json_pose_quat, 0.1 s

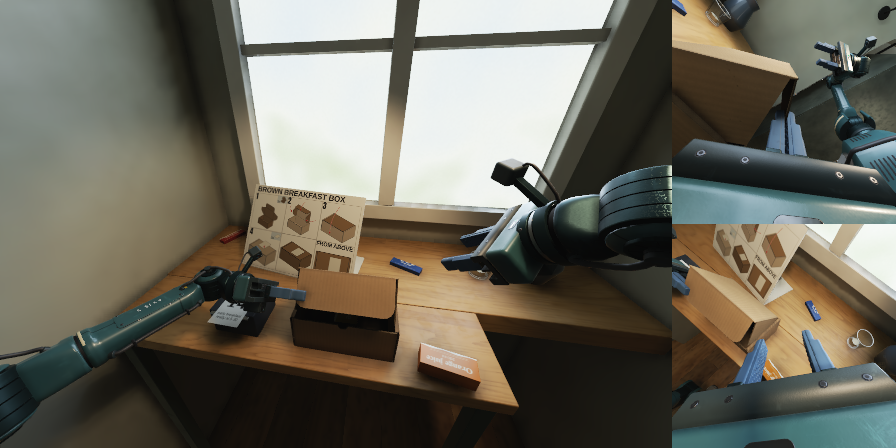R 461 -137 1216, 66 36 -66, 70 -61 37, 50. L 453 149 1077, 0 -100 0, -70 0 71, 2. Base. Camera 120 16 1429, 87 15 -46, 17 -99 0
{"right": {"position": [0.461, -0.137, 1.216], "rotation": [0.002, 0.798, 0.440, 0.412], "gripper": 0.050}, "left": {"position": [0.453, 0.149, 1.077], "rotation": [0.653, 0.655, -0.269, 0.267], "gripper": 0.002}, "base": [0.000, 0.000, 0.000]}

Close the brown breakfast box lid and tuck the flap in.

{"right": {"position": [0.460, -0.137, 1.216]}, "left": {"position": [0.451, 0.148, 1.088], "rotation": [0.673, 0.670, -0.222, 0.221], "gripper": 0.000}}
